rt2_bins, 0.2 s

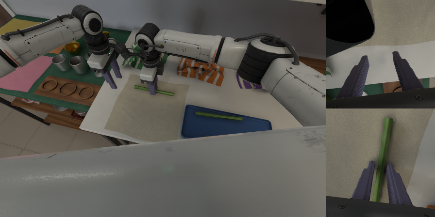R 510 -3 808, 0 0 -100, 94 -33 0, 24. L 548 159 844, 0 0 -100, -95 31 0, 50. Base. Head -6 62. Camera 134 -7 1326, 47 -5 -88, -10 -99 0

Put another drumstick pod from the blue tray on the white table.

0 127 126 139 128 128 128 207 128 128 128 128 128 128 155 128 128 128 128 128
